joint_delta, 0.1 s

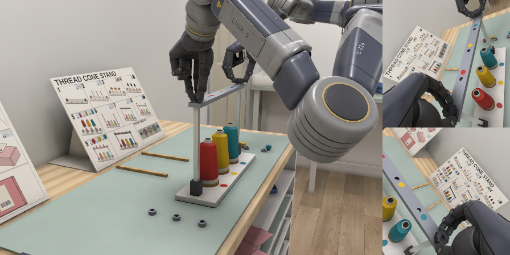R joints 37 97 -85 120 65 -73 64, 425 -46 252, 1 0 -100, 92 40 1, 19, tips 15 29 124, 24 64 126, 7 63 125, -10 43 56, -22 42 51. L joints 72 60 -55 110 83 -95 -20, 420 269 252, 1 -1 -100, -69 73 -1, 20, tips 14 -29 124, 23 -63 125, 7 -65 125, -10 -43 56, -22 -41 51. Torso joints 621. Base. Camera 117 961 372, 40 -88 -25, -91 -42 0

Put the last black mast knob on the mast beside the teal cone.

R495501499499494488522485t502517495i498490497m500492497r500500500l500500500 L494503502489511496481485t501484495i499507498m500509496r500500500l500500500
